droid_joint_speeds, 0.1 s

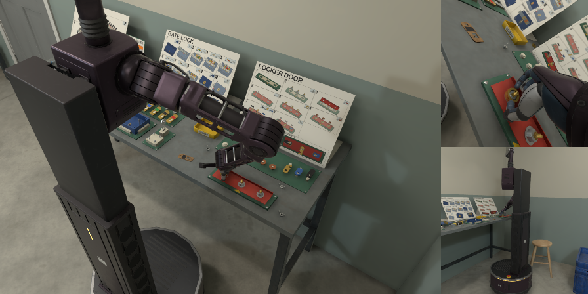R joints 47 67 -118 112 149 31 -80, 291 -229 824, 0 0 -100, 88 48 0, 19, tips 14 18 91, 15 60 92, 5 38 53, -8 35 48, -18 35 43. Torso joints 808. Base. Camera -445 -742 1803, 59 43 -68, 59 -81 0

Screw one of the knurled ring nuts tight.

[0.34, -0.11, 0.05, -0.61, -0.91, -1.97, -0.62, 0.77, 0.000, 0.000, 0.000, 0.000, 0.000, 0.000, 0.000, -0.010, 0.041, -0.010, -0.010, 0.028, 0.007, -0.020, 0.021, 0.000, 0.000, 0.000, 0.00]
